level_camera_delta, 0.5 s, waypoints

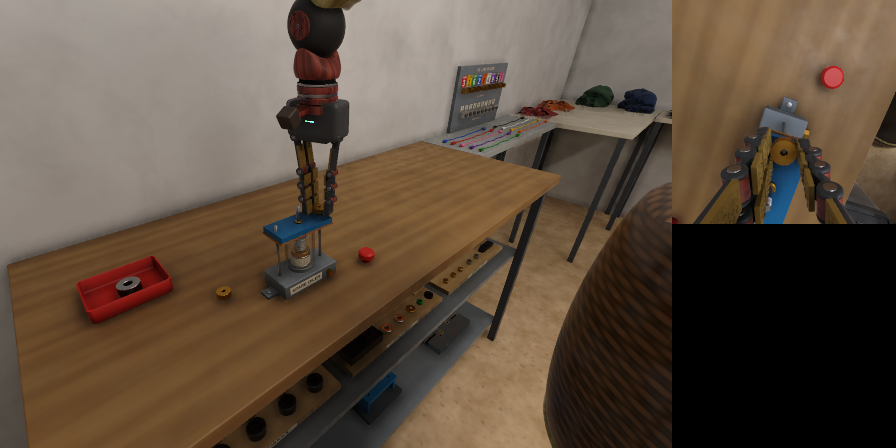R -27 261 549, 0 100 1, 90 0 -44, 23. Camera 409, 1 49 87, 100 -1 0

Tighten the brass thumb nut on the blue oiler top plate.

R500500499500630501486
